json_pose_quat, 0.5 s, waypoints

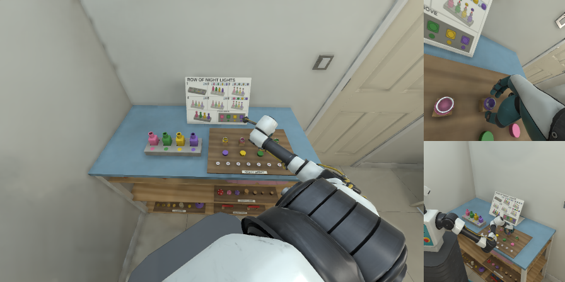R 381 -572 62, 0 0 -100, 45 -89 0, 40, tips 15 20 124, 23 74 126, 6 74 125, -10 40 66, -21 39 59. Base. Head -32 49. Camera 57 -47 680, 56 -34 -76, -52 -85 0
{"arm": {"position": [0.381, -0.572, 0.062], "rotation": [0.001, -0.973, -0.232, 0.000], "gripper": 0.040, "thumb": [0.015, 0.020, 0.124], "index": [0.023, 0.074, 0.126], "middle": [0.006, 0.074, 0.125], "ring": [-0.010, 0.040, 0.066], "little": [-0.021, 0.039, 0.059]}, "base": [0.000, 0.000, 0.000], "head": [-0.551, 0.854]}

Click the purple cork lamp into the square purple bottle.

{"arm": {"position": [0.380, -0.572, 0.050], "rotation": [0.000, -0.972, -0.237, 0.000], "gripper": 0.009, "thumb": [0.017, 0.045, 0.119], "index": [0.022, 0.057, 0.123], "middle": [0.006, 0.060, 0.123], "ring": [-0.010, 0.040, 0.064]}, "base": [0.000, 0.000, -0.001]}
